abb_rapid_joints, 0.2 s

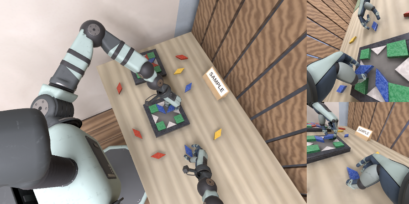R joints 104 60 38 118 1 4 -50, 436 -139 28, -17 57 -80, 96 29 0, 30, tips 12 10 104, 13 69 105, 6 37 62, -8 34 56. L joints 108 36 53 109 25 4 -76, 487 76 52, 0 0 -100, -56 83 0, 14, tips 13 -21 104, 13 -56 105, 6 -38 53, -8 -36 47. Torso joints 761. Base. Camera 234 -135 906, 21 31 -93, 83 -56 0
T_ROB_R: MoveAbsJ [103.9,59.7,38.5,118.0,1.1,4.2,-50.2], vmax, fine, tool0;
T_ROB_R: g_MoveTo 30.3;
T_ROB_R: Set_thumb [12.4,9.8,104.3];
T_ROB_R: Set_index [12.5,68.6,105.0];
T_ROB_R: Set_middle [5.5,36.7,62.1];
T_ROB_R: Set_ring [-8.2,33.6,55.7];
T_ROB_L: MoveAbsJ [107.6,36.2,52.9,108.6,24.6,3.5,-76.4], vmax, fine, tool0;
T_ROB_L: g_MoveTo 13.5;
T_ROB_L: Set_thumb [12.8,-20.9,104.2];
T_ROB_L: Set_index [12.8,-56.1,105.1];
T_ROB_L: Set_middle [5.6,-37.9,52.6];
T_ROB_L: Set_ring [-8.4,-36.4,46.9];
Set_torso [761.1];
Set_base [0.0,0.0,0.0];

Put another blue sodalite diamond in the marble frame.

T_ROB_R: MoveAbsJ [101.9,59.1,38.3,116.8,-0.7,4.1,-51.2], vmax, fine, tool0;
T_ROB_R: g_MoveTo 17.4;
T_ROB_R: Set_thumb [12.4,19.8,104.3];
T_ROB_R: Set_index [12.5,58.6,105.0];
T_ROB_R: Set_middle [5.5,36.7,62.2];
T_ROB_R: Set_ring [-8.2,33.8,55.0];
T_ROB_L: MoveAbsJ [106.5,36.5,52.4,108.3,23.2,4.0,-77.5], vmax, fine, tool0;
T_ROB_L: g_MoveTo 0.0;
T_ROB_L: Set_thumb [14.0,-31.8,101.4];
T_ROB_L: Set_index [13.9,-45.2,102.3];
T_ROB_L: Set_middle [5.6,-38.0,52.5];
T_ROB_L: Set_ring [-8.4,-36.5,46.9];
Set_base [0.1,-0.1,0.0];
